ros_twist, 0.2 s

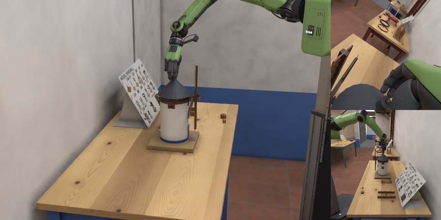R 477 -458 1124, 3 -1 -100, 75 66 1, 36, tips 15 21 124, 24 72 125, 7 73 125, -10 40 64. Base. Camera 1477 1161 1643, -48 -81 -34, -86 51 0

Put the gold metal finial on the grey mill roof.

twist: {linear: {x: 0.000, y: 0.000, z: 0.000}, angular: {x: 0.00, y: 0.00, z: 0.00}}
gripper: {position: 0.037}
thumb: {thumb_x: 0.000, thumb_y: 0.000, thumb_z: 0.000}
index: {index_x: 0.000, index_y: 0.000, index_z: 0.000}
middle: {middle_x: 0.000, middle_y: 0.000, middle_z: 0.000}
ring: {ring_x: 0.000, ring_y: -0.001, ring_z: 0.010}
cmd_vel: {linear: {x: 0.000, y: 0.000}, angular: {z: 0.00}}
